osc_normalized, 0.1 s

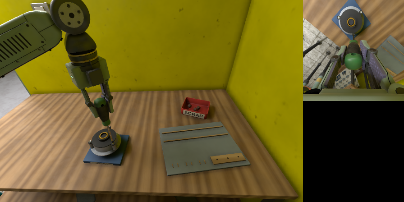R 627 107 245, 0 0 -100, 87 -49 0, 31. Base. Camera 359 -165 511, 75 30 -58, 33 -94 -6

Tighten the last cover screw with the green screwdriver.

[0.000, 0.000, 0.000, 0.000, 0.000, 0.000, 0.64, 0.000, 0.000, 0.000]
